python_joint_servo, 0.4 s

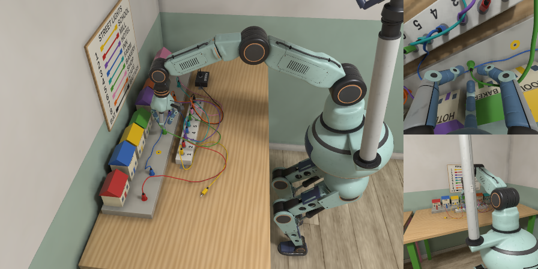R joints -4 50 54 0 64 -31, 646 53 848, 4 2 -100, 82 57 4, 29, tips 0 -23 147, 19 11 147, -19 11 147. Torso joints 211. Base. Camera 331 1077 1790, 11 -71 -69, -99 -13 -2
arm.servo_j([-0.073, 0.877, 0.938, 0.005, 1.110, -0.539])
arm.gripper.move(0.029)
arm.move_thumb(0.000, -0.023, 0.147)
arm.move_index(0.019, 0.011, 0.147)
arm.move_middle(-0.019, 0.011, 0.147)
torso.move(0.211)
base.move(0.000, 0.000, 0.000)

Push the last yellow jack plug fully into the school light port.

arm.servo_j([-0.083, 0.783, 0.990, 0.092, 1.233, -0.354])
